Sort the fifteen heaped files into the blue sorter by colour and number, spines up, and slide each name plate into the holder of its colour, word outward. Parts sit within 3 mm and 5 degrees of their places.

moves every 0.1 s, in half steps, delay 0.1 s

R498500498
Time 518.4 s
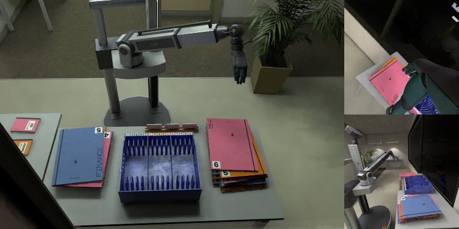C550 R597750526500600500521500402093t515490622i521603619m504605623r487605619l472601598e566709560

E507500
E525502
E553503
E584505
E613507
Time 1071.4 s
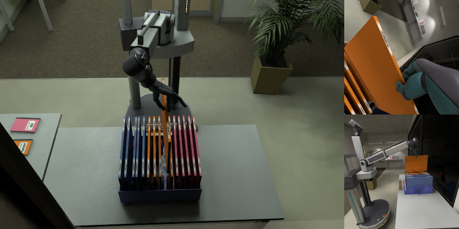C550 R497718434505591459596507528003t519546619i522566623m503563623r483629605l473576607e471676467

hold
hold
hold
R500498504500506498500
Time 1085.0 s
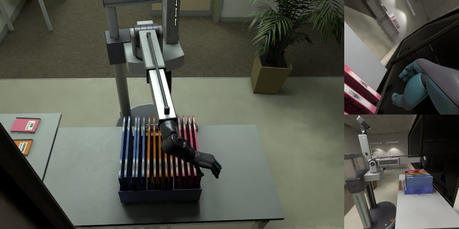C550 R545771389527592473596473503044t515518622i521577623m504577623r487578620l472579607e498730423

B477470499
B472463499
B468458499
B467457500
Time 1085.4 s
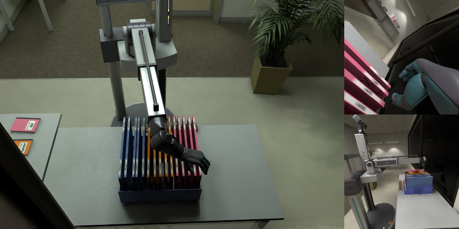C550 R529770396527592473596472503044t515518622i521577623m504577623r487578620l472579607e481730430

B467458500
B470462499
B476468499
B483477500
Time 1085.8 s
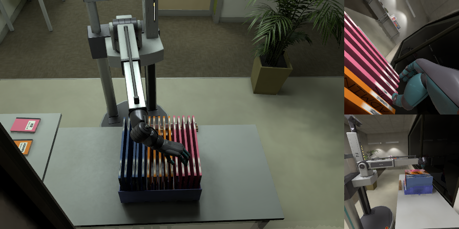C550 R509770405527592473596472503044t515518622i521577623m504577623r487578620l472579607e463730439

R504504496 B491488500
hold
hold
hold
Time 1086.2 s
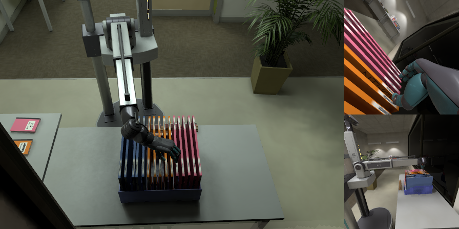C550 R505771407527592473596472503044t515518622i521577623m504577623r487578620l472579607e459730440

hold
hold
hold
hold
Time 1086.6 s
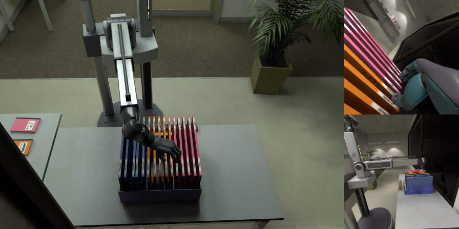C550 R505771407527592473596472503044t515518622i521577623m504577623r487578620l472579607e459730440

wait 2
R499488508495510491500t500504500i500497500m500496500r500496500l500497501
R498476518488522481500t500505500i500495500m500495500r500494500l500495501
R500466526484532474500t500505500m500495500
R501462530481538470500t500504500i500496500m500496500r500496500l500496500
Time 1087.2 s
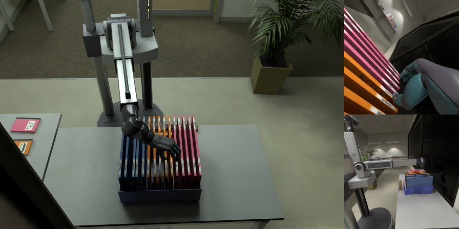C550 R505767409532588465593464495037t515522622i521574623m504573623r487574620l472576608e458731451

R503460534479540466500t500504499i500499500m500499500
R508462541479540466500t501513496i500494499m500496499
R523466558479540466500t500501500i500499500m500499500
R537470576479540468500t500505499i500497500m500497499
